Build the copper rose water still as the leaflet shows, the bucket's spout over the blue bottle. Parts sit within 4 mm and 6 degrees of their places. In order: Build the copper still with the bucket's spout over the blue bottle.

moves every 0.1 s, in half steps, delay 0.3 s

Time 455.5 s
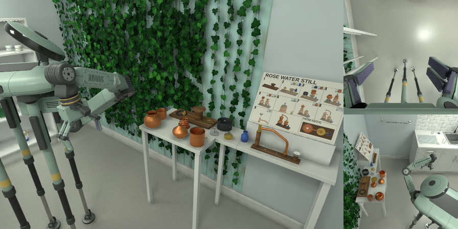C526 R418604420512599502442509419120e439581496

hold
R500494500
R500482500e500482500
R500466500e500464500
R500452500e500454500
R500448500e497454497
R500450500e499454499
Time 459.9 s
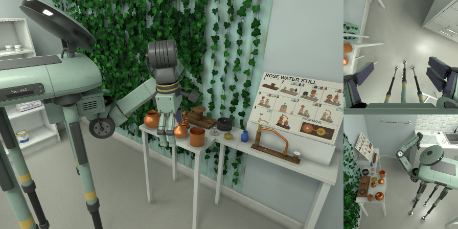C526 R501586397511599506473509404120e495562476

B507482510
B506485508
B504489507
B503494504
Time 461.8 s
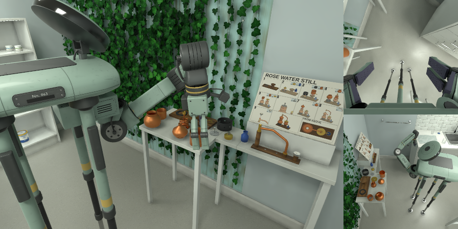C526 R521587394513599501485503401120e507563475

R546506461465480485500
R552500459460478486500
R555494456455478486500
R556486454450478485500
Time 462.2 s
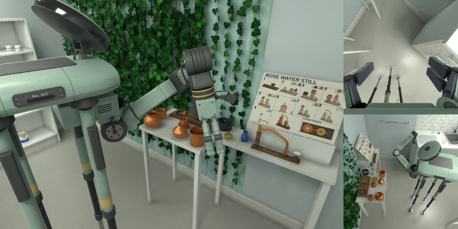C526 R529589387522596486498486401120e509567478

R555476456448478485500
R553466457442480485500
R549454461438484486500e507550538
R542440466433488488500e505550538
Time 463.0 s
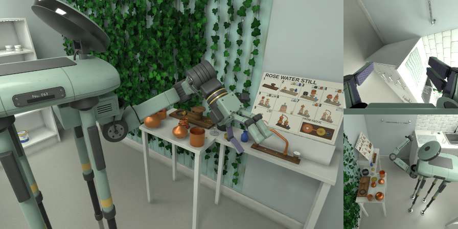C526 R552579370551558436514421440120e513584490

R468398519428518485500e493568541
R447398532432526484500e490566538
R427402546435532481500e486566540
R414412559440536475500e482566541
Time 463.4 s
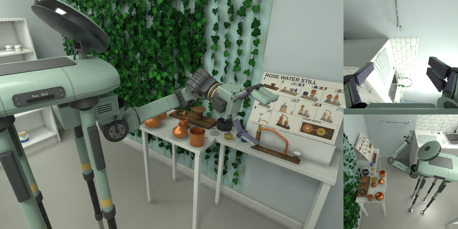C526 R553560368554512416505401489120e512596498

R416436566456532468500e478552543
R430464560474524463500e472530543
R451492547493516462500
R468518536507508462500
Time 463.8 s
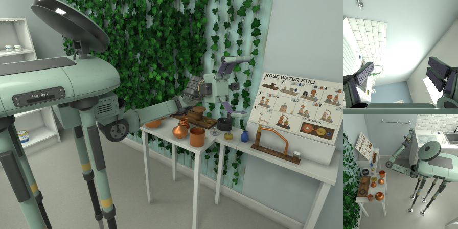C526 R539539377533465413493407535120e509609507

R482540527518504462500e462484547
R490562521527502464500e464486540
R500582517536500469500e461486543
R511596520542496474500e458484543
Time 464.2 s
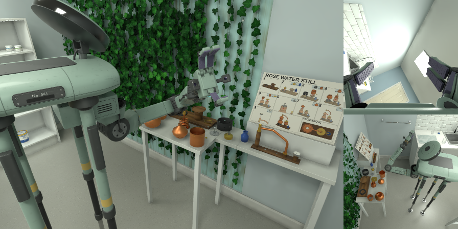C526 R527537387511452413474414544120e502611517

R524612524549492478500e458478537
R537624534554488483500e455478537
R551630548556484488500e455478534
R563632565559478494500e454476533
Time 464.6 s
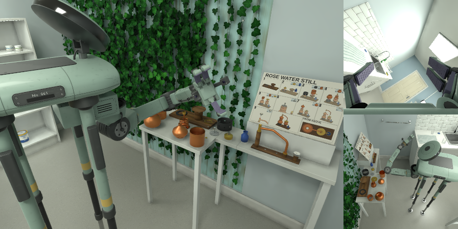C526 R527553392502474404454414522120e494609526

R570628580559472497500e452474532
R576626597559466499500e454474527
R576618611557462502500e456480524
R576608628555458504500e456476522
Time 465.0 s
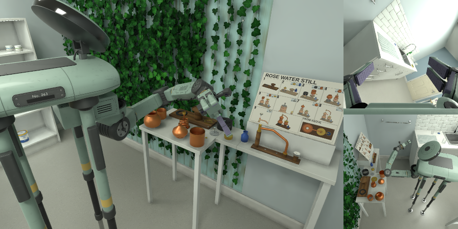C526 R537581402513513402447417482120e484606533

R572596644554454505500e458478520
R564580649550452504500e461482517
R557568656545452502500e461480514
R548554662544450501500e462480513
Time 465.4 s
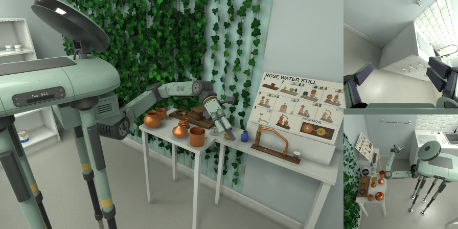C526 R553607426537551422460434437120e474603539

R535538658538450501500e463480512
R527528655537450500500e463480512
R517518648533454498500e468480507
R510508639531456497500e469486509
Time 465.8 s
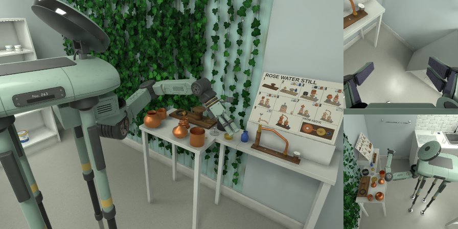C526 R564622460556573460490459410120e465600543

R503500626527460496500e475488506
R497496615524462496500e475488506
R492492602521466496500e480488503
R491490589520470494500e483492503
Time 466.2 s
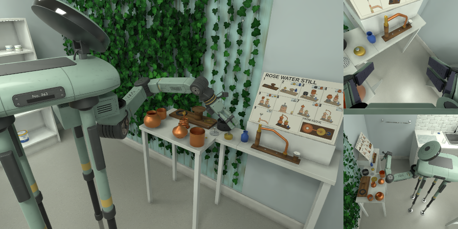C526 R568627493563577500523481404120e457597545

R489488571515476493500e484492502
R489490557513480496500e487494502
R491490547510484496500e492496500
R493492535507488499500e497498500
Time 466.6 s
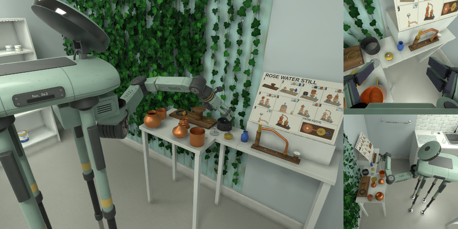C526 R566625516562573528546495412120e452595546

R496496521504492499500
hold
hold
R501502499500500500460
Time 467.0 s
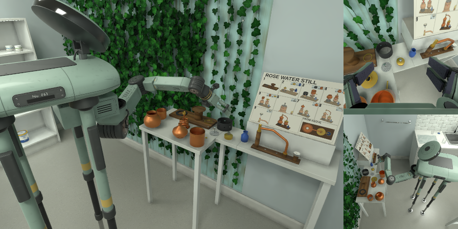C526 R564623526560569541557499418120e450595546

R504512501500500500460
R511526503500500500460
R521550507500500500460
R530568510501500501460
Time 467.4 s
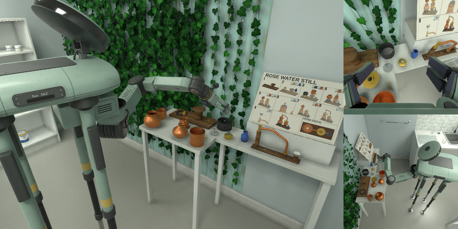C526 R564623528559568543559500419119e450595546

R537582511500500500460
R538588512501500499460
R537586514501502499460
R533576515500502500460
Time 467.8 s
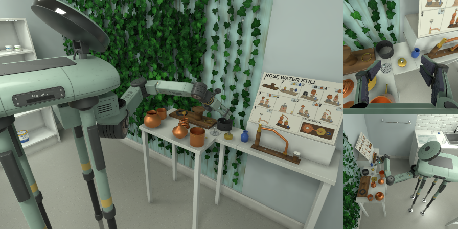C526 R568633529559569543559500419089e453600546

R524554513500500500468
R516536510
R509516506
hold
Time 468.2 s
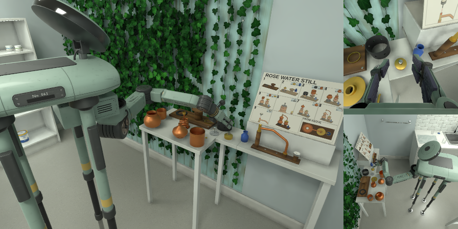C526 R576651532559568543558501419052e458609546

R500500500
hold
hold
hold
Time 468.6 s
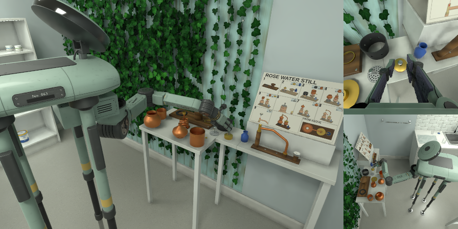C526 R578656534559568543559501419029e459612545

hold
R503508503
R507520507
R511530511
R513534513499500499500
R511532511
R511528508e506512497
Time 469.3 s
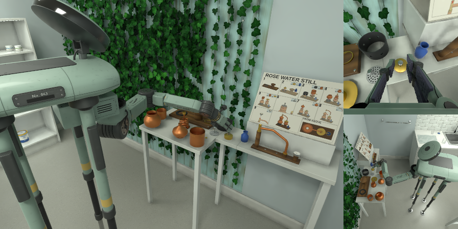C526 R579658535559568543558500419030e460613545

R511522508e508502497
R509518506e504504499
Re500504500
R501502501
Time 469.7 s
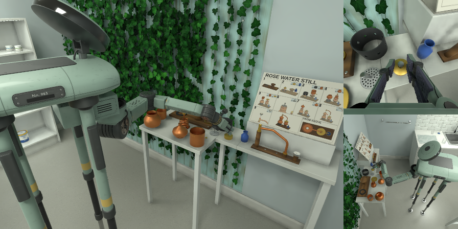C526 R581665537559568543559500419029e461617545

hold
R500500500500500500470
hold
hold
hold
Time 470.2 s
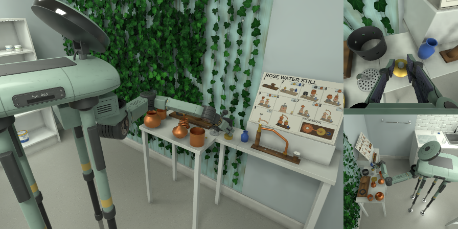C526 R582667538560568543559500419029e462618544

hold
hold
hold
hold
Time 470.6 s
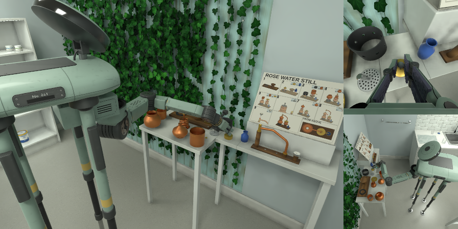C526 R582667538560568543559500419016e462618544

hold
R500494500
R500486500
R501480501
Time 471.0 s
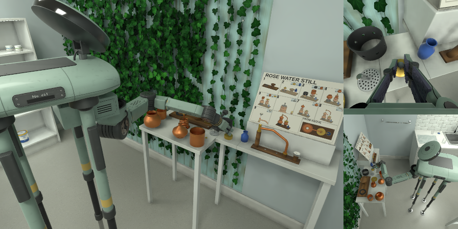C526 R582667538560568543559499419016e462618544

R500482500
R500488500
hold
hold
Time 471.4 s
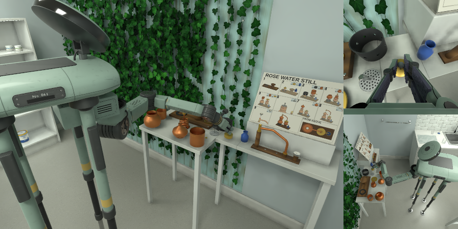C526 R582664538560568543558500419016e462616544

hold
R499486501
R496468504
R485450519500498500500
R472440534500496500500
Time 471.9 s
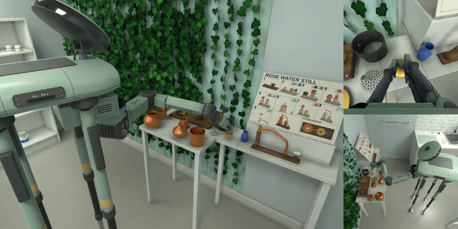C526 R582663538560568543559500419016e462616544

R458438551500494500500
R448444564500494500500
R443450573500492500500
R438456577500492500500
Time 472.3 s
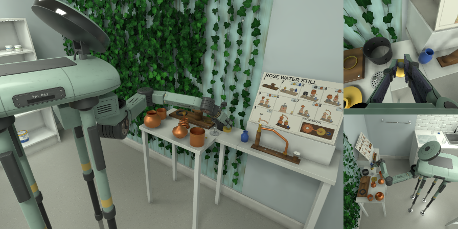C526 R579653542559568544560500420016e458611546

R438464577500492500500
R437468581500490500500e434478505
R436472583501490501500e439482502
R431474584501488501500e438490501
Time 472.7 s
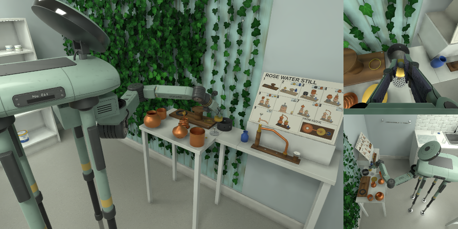C526 R567642556557568546564499423016e444606548

R431480584500488500500e439498499
R434486581500490500500e445496496
R434490584500490500500
R434492584500490500500
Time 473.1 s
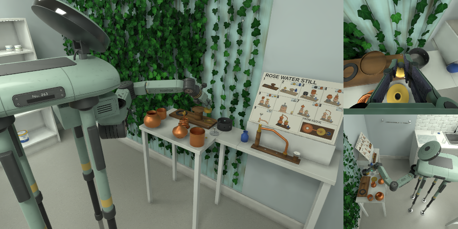C526 R552636574553568551570500428016e430603549

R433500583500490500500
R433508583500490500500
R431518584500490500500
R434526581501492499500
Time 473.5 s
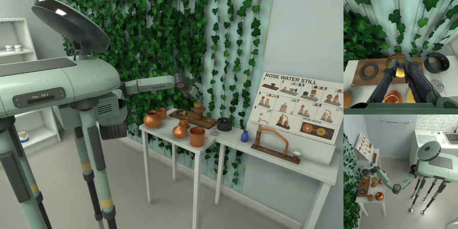C526 R537634591549568554575500433016e418603548

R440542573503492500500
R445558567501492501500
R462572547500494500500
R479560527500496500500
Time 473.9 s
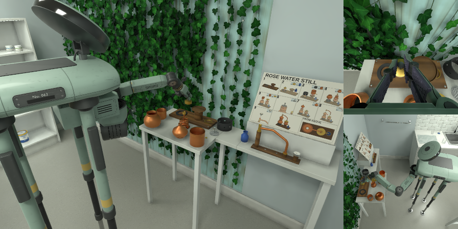C526 R523637609545568557579499438016e410607546

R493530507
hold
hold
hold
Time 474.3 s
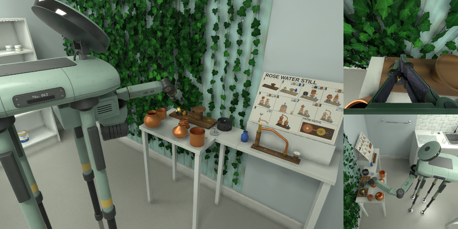C526 R514650619543568559581500442000e406614545

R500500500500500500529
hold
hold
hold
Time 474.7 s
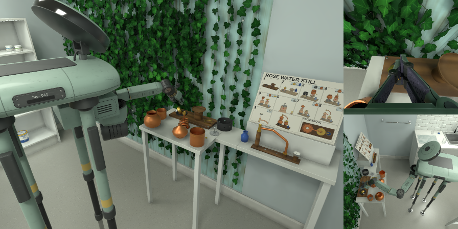C526 R514651619542568560581500442000e406615545

hold
hold
hold
hold
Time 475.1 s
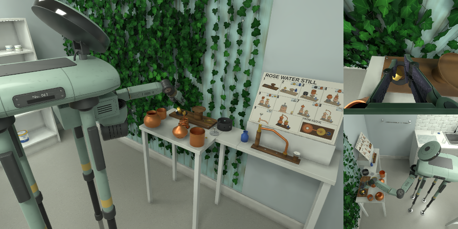C526 R514651619543568560581500442021e406615545

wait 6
R499500501496496499535
R496502501493492496500
R493502501487486493500
R492502500483480492500
R493502501480476489500
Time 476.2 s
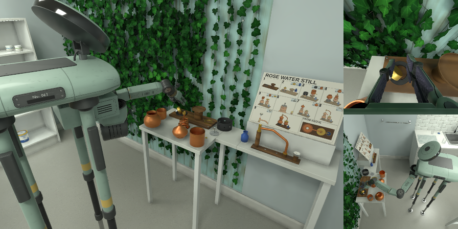C526 R514651619542569559582499443029e406615545

R492504503476472487500
R490502502476472487500
R490500502477474489500
R493500501477474489500
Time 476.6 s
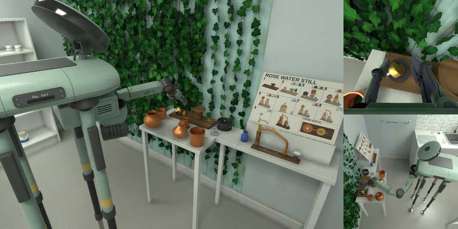C526 R512651619539573557589487455058e407616545

R493502501476472487500
R493502501476472487500
R493502501479474487500
R494502500479474487500
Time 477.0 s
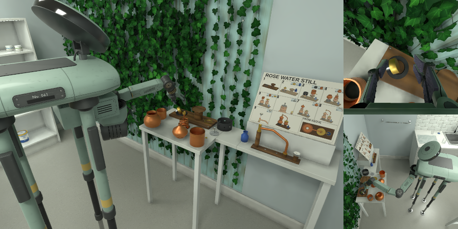C526 R510651620535579551593473478064e410616546

R493502499476472487500
R494500500476472487500
R493500501477474489500
R493500501477474489500
